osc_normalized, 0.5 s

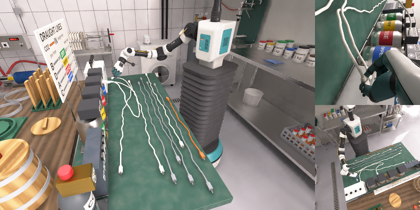R 579 -480 897, 64 -25 -73, 36 93 0, 4, tips 16 34 124, 16 60 125, 7 45 63, -11 43 56, -22 42 51. Base. Camera 1003 726 1444, -48 -67 -56, -81 59 -1

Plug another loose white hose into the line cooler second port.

[0.144, -0.121, -0.067, 0.004, 0.018, 0.024, 1.00, 0.000, 0.000, 0.000, 0.000, 0.000, 0.000, 0.000, 0.000, 0.000, 0.000, 0.000, 0.000, 0.000, 0.000, 0.000, 0.000, 0.000, 0.000]
